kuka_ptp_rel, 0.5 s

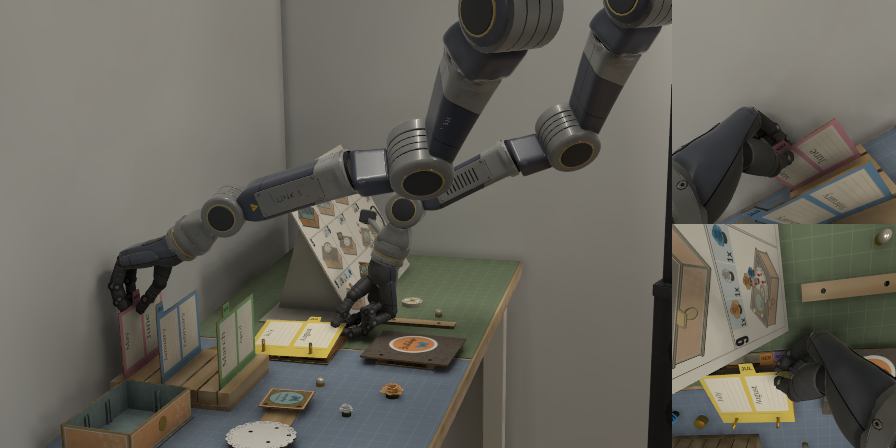R joints 18 36 -74 45 51 -43 137, 551 -39 29, 40 76 -52, -14 -51 -85, 0, tips 15 40 124, 24 52 126, 5 51 126, -11 43 56, -22 42 51. L joints -19 45 67 44 -34 -18 -10, 694 300 134, 27 10 -96, -90 -33 -29, 0, tips 15 -41 124, 21 -53 125, 4 -53 125, -13 -54 122, -27 -51 109. Torso joints 782. Base. Camera -597 1442 678, 60 -77 -24, -79 -61 -2

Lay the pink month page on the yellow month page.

R: PTP_REL {A1 -1.20, A2 1.01, A3 -0.46, A4 0.34, A5 -1.97, A6 -2.44, A7 3.26}
R: GRIP(0.5)
R: SET_thumb({thumb_x -2.2, thumb_y -19.0, thumb_z 6.9})
R: SET_index({index_x 2.5, index_y 9.6, index_z 3.8})
R: SET_middle({middle_x -0.6, middle_y 10.0, middle_z 6.0})
L: PTP_REL {A1 -2.36, A2 0.16, A3 -1.13, A4 6.26, A5 2.41, A6 -5.44, A7 -1.18}
